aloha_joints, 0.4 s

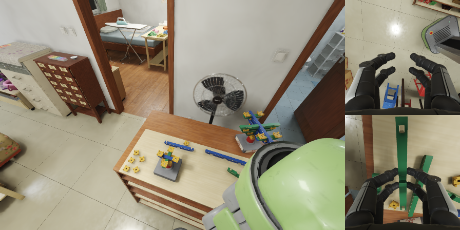R joints 92 -8 51 50 142 115 -7, 63 -625 890, 0 0 -100, 54 84 0, 12, tips 18 -14 146, 18 15 146, -18 14 146, -18 -14 146. L joints 51 -23 81 57 62 -151 69, 327 497 1046, 0 0 -100, -55 -84 0, 31, tips 18 24 146, 18 -23 146, -18 -24 147, -18 24 146. Torso joints 834. Base. Head -25 45. Camera 104 -36 1684, 64 -30 -70, -42 -91 0
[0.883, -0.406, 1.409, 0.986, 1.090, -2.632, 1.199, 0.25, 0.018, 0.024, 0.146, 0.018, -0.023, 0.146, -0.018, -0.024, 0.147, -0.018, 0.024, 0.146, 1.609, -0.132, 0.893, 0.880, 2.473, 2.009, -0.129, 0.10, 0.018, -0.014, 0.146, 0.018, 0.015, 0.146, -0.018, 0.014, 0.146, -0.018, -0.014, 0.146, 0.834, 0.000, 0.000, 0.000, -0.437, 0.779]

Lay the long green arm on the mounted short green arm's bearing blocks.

[0.883, -0.406, 1.410, 0.986, 1.091, -2.633, 1.200, 0.25, 0.018, 0.024, 0.147, 0.018, -0.023, 0.146, -0.018, -0.024, 0.147, -0.018, 0.023, 0.146, 1.402, -0.316, 1.020, 1.037, 2.384, 2.173, 0.017, 0.00, 0.018, 0.000, 0.140, 0.018, -0.005, 0.138, -0.018, -0.004, 0.138, -0.018, 0.006, 0.137, 0.834, 0.000, 0.000, 0.000, -0.436, 0.779]
